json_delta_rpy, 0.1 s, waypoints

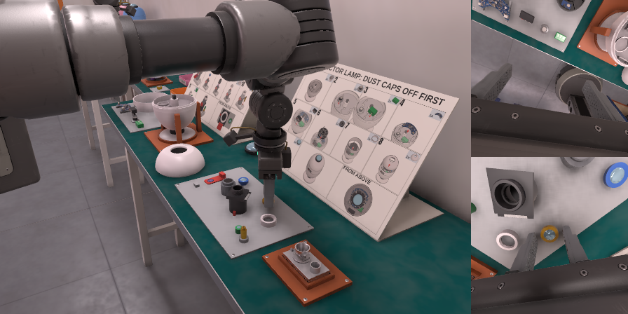R 565 -173 847, 0 0 -100, 66 75 0, 39. L 529 481 1053, 0 0 -100, 0 -100 0, 110. Camera 47 -710 1315, 56 70 -45, 77 -63 -2

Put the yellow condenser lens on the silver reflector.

{"right": {"position": {"x": -0.8, "y": 0.1, "z": -2.9}, "rotation": {"roll": 0.0, "pitch": -0.1, "yaw": 0.0}}, "left": {"position": {"x": -0.1, "y": 0.1, "z": 0.0}}}
